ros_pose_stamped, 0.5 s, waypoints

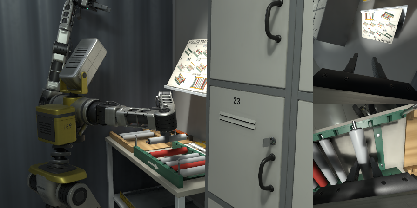R 316 -339 108, 0 1 -100, 42 91 0, 31. L 312 43 757, 40 -87 -28, 88 45 -13, 41. Camera -980 -1346 551, 76 62 -16, 63 -78 -1
right_pose: {position: {x: 0.3156, y: -0.3391, z: 0.1082}, orientation: {x: -0.217, y: -0.976, z: -0.003, w: 0.001}}
right_gripper: {position: 0.0313}
left_pose: {position: {x: 0.3122, y: 0.0431, z: 0.7572}, orientation: {x: 0.385, y: 0.703, z: -0.356, w: 0.481}}
left_gripper: {position: 0.0407}

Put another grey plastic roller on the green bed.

right_pose: {position: {x: 0.2844, y: -0.4026, z: 0.0776}, orientation: {x: -0.219, y: -0.976, z: -0.001, w: -0.001}}
right_gripper: {position: 0.0003}
left_pose: {position: {x: 0.3120, y: 0.0431, z: 0.7573}, orientation: {x: 0.384, y: 0.703, z: -0.355, w: 0.482}}
